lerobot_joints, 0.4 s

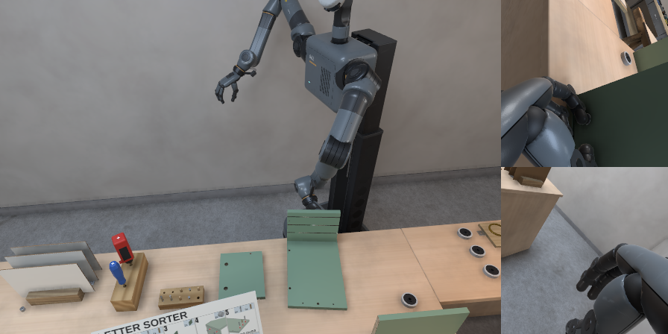R joints 8 132 -50 139 -12 -17 130, 437 -340 298, 13 1 -99, 99 0 13, 37, tips 17 20 124, 26 73 125, 6 73 125, -15 73 121. L joints 51 45 -128 100 43 -101 -58, 324 402 41, 61 78 -14, 72 -47 51, 13, tips 17 -26 107, 26 -67 108, 6 -44 75, -13 -40 67. Torso joints 755. Base. Camera 827 1133 1084, -24 -74 -63, -93 36 -6
{"right_j1.pos": 8.0, "right_j2.pos": 132.4, "right_j3.pos": -49.6, "right_j4.pos": 138.7, "right_j5.pos": -12.2, "right_j6.pos": -17.5, "right_j7.pos": 129.7, "right_grip.pos": 38, "right_thumb_x.pos": 16.9, "right_thumb_y.pos": 20.0, "right_thumb_z.pos": 123.7, "right_index_x.pos": 25.9, "right_index_y.pos": 73.3, "right_index_z.pos": 125.0, "right_middle_x.pos": 5.6, "right_middle_y.pos": 73.0, "right_middle_z.pos": 124.6, "right_ring_x.pos": -14.9, "right_ring_y.pos": 72.7, "right_ring_z.pos": 121.0, "left_j1.pos": 51.3, "left_j2.pos": 44.6, "left_j3.pos": -127.7, "left_j4.pos": 100.4, "left_j5.pos": 42.5, "left_j6.pos": -101.1, "left_j7.pos": -58.0, "left_grip.pos": 14, "left_thumb_x.pos": 16.9, "left_thumb_y.pos": -25.5, "left_thumb_z.pos": 107.5, "left_index_x.pos": 25.8, "left_index_y.pos": -66.6, "left_index_z.pos": 108.4, "left_middle_x.pos": 5.6, "left_middle_y.pos": -43.6, "left_middle_z.pos": 75.0, "left_ring_x.pos": -13.1, "left_ring_y.pos": -39.9, "left_ring_z.pos": 66.9, "t1.pos": 755.1, "forward.pos": 0.0, "left.pos": 0.0, "turn_left.pos": 0.0}

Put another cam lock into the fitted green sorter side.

{"right_j1.pos": 7.9, "right_j2.pos": 132.5, "right_j3.pos": -49.3, "right_j4.pos": 138.5, "right_j5.pos": -11.8, "right_j6.pos": -17.2, "right_j7.pos": 129.5, "right_grip.pos": 45, "right_thumb_x.pos": 16.9, "right_thumb_y.pos": 15.0, "right_thumb_z.pos": 123.7, "right_index_x.pos": 25.9, "right_index_y.pos": 78.2, "right_index_z.pos": 125.0, "right_middle_x.pos": 5.6, "right_middle_y.pos": 78.0, "right_middle_z.pos": 124.6, "right_ring_x.pos": -14.9, "right_ring_y.pos": 77.7, "right_ring_z.pos": 121.0, "left_j1.pos": 51.1, "left_j2.pos": 43.9, "left_j3.pos": -127.3, "left_j4.pos": 101.0, "left_j5.pos": 42.8, "left_j6.pos": -102.2, "left_j7.pos": -57.3, "left_grip.pos": 14, "left_thumb_x.pos": 16.8, "left_thumb_y.pos": -25.0, "left_thumb_z.pos": 107.5, "left_index_x.pos": 25.8, "left_index_y.pos": -67.7, "left_index_z.pos": 109.6, "left_middle_x.pos": 5.6, "left_middle_y.pos": -43.4, "left_middle_z.pos": 74.4, "left_ring_x.pos": -13.1, "left_ring_y.pos": -40.0, "left_ring_z.pos": 67.0, "t1.pos": 755.1, "forward.pos": 0.0, "left.pos": 0.0, "turn_left.pos": 0.0}
